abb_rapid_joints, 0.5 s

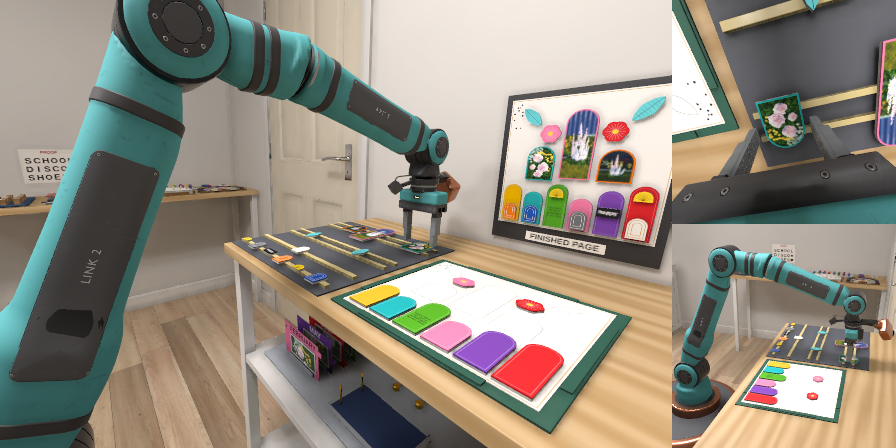R joints 35 17 91 0 71 0, 684 -435 35, 0 0 -100, 57 82 0, 69. Base. Camera -111 -457 249, 93 29 -23, 30 -96 1
MoveAbsJ [34.9,17.3,90.8,0.1,71.5,0.0], vmax, fine, tool0;
g_MoveTo 69.5;
Set_base [0.0,0.0,0.0];

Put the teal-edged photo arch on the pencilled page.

MoveAbsJ [35.0,17.6,91.9,0.1,70.2,0.0], vmax, fine, tool0;
Set_base [0.0,-0.3,0.0];
